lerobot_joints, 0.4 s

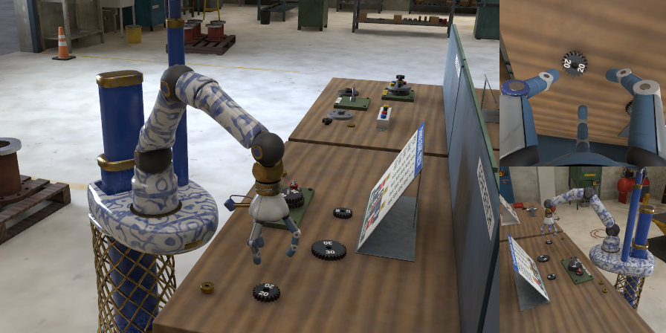R joints 6 33 16 81 -10 64 -98, 594 42 969, 6 0 -100, -34 94 -2, 79, tips 0 -48 146, 41 24 147, -41 24 146. Torso joints 488. Base. Camera 1531 -663 1648, -77 53 -37, 56 83 1
{"j1.pos": 6.2, "j2.pos": 32.8, "j3.pos": 16.2, "j4.pos": 81.2, "j5.pos": -10.0, "j6.pos": 64.0, "j7.pos": -98.4, "grip.pos": 56, "thumb_x.pos": 0.0, "thumb_y.pos": -48.0, "thumb_z.pos": 146.5, "index_x.pos": 41.2, "index_y.pos": 23.7, "index_z.pos": 146.8, "middle_x.pos": -41.1, "middle_y.pos": 23.6, "middle_z.pos": 146.3, "t1.pos": 488.4, "forward.pos": 0.0, "left.pos": 0.0, "turn_left.pos": 0.0}

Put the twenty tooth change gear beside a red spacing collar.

{"j1.pos": 5.8, "j2.pos": 41.5, "j3.pos": 14.1, "j4.pos": 75.9, "j5.pos": -11.1, "j6.pos": 64.1, "j7.pos": -95.9, "grip.pos": 56, "thumb_x.pos": 0.0, "thumb_y.pos": -48.6, "thumb_z.pos": 146.6, "index_x.pos": 41.5, "index_y.pos": 23.8, "index_z.pos": 146.8, "middle_x.pos": -41.4, "middle_y.pos": 23.7, "middle_z.pos": 146.4, "t1.pos": 488.4, "forward.pos": 0.1, "left.pos": 0.0, "turn_left.pos": 0.0}
